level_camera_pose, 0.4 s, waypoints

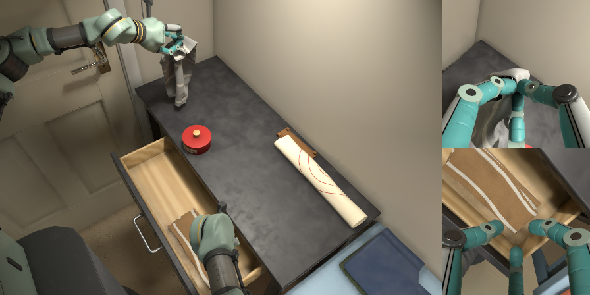R 0 847 300, 3 98 21, 76 11 -64, 36, tips 0 -26 147, 22 13 147, -22 13 147. L -124 605 875, 61 53 59, 69 -73 -5, 1, tips 0 10 145, 8 -4 144, -7 -3 144. Base. Camera 1732, 1 80 60, 100 -2 0
R500712325503598521576511436036t500500500i500500500m500500500 L469651469561553559569427495001t500500500i500500500m500500500 B500500500

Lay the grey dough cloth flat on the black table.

R500686325503598521576511436035t500501500i500499500 L469626469561554559569428495000t500487493i483508489m517509489
